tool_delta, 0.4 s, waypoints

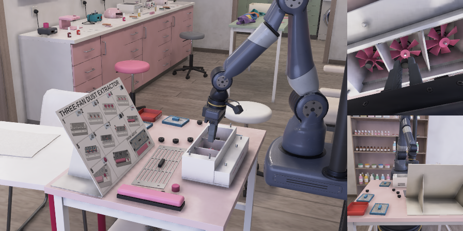R 147 617 1413, -9 99 4, -35 0 -94, 15. Base. Camera 718, 1 35 94, 100 -2 0

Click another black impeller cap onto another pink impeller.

R502501525500500500493 B500500500
